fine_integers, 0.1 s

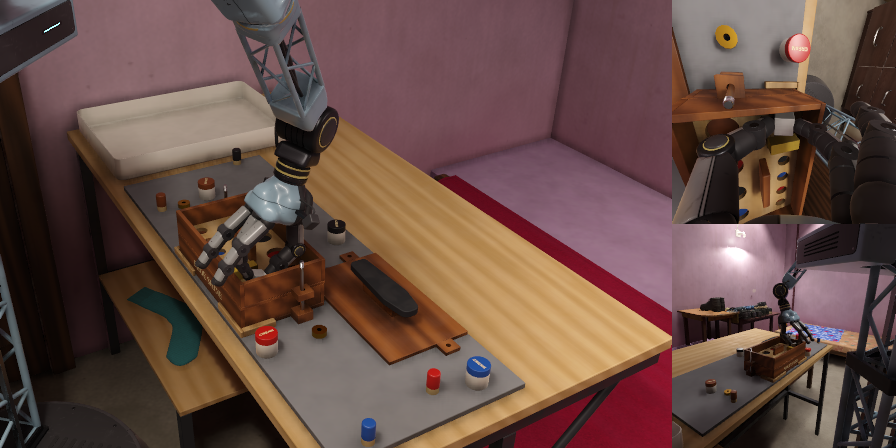R 539 90 111, -25 -25 -94, -68 -64 35, 23, tips 0 -24 175, 30 95 176, 0 22 178, -30 99 175. Camera 889 -1025 891, -16 85 -51, 98 20 2
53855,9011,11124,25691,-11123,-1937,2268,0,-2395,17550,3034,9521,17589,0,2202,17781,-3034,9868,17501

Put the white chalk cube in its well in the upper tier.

53873,9033,10795,25708,-11091,-1918,776,0,-1489,17234,3034,9483,17607,0,707,17241,-3034,9828,17521
